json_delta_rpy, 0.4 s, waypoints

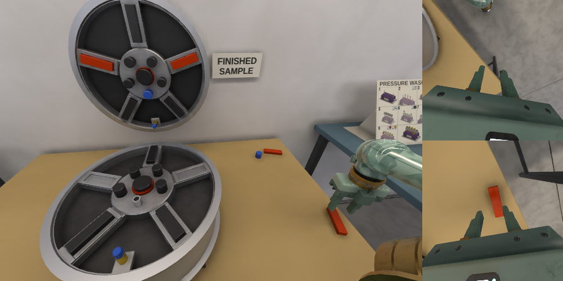R 228 -547 72, 0 1 -100, -69 -73 -1, 43. L 384 423 269, -1 0 -100, -28 96 0, 35. Base. Head -32 34. Camera 187 -47 525, 71 -44 -56, -52 -85 0

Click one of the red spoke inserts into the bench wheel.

{"right": {"position": {"x": -4.3, "y": -9.6, "z": -17.7}, "rotation": {"roll": -0.4, "pitch": 0.1, "yaw": 0.0}}, "left": {"position": {"x": 0.6, "y": -0.3, "z": -0.6}, "rotation": {"roll": 0.0, "pitch": 0.1, "yaw": 0.0}}, "base": {"forward": 0.1, "left": 0.1, "turn_left": 0.0}}
